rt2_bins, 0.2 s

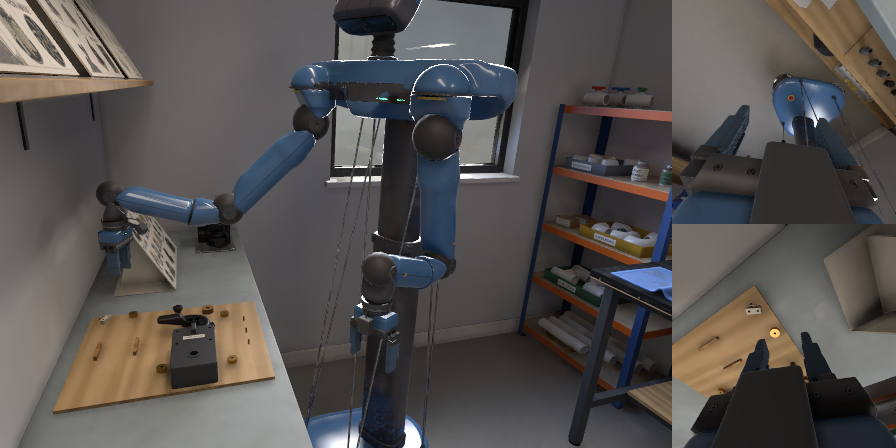R 577 -493 1011, -1 0 -100, -77 -64 1, 48. L 300 234 939, 0 0 -100, 0 -100 0, 94. Base. Camera 1028 761 1541, -71 -64 -30, -68 73 4

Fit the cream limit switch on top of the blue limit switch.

0 162 140 119 128 128 110 126 128 128 128 128 128 128 0 128 128 128
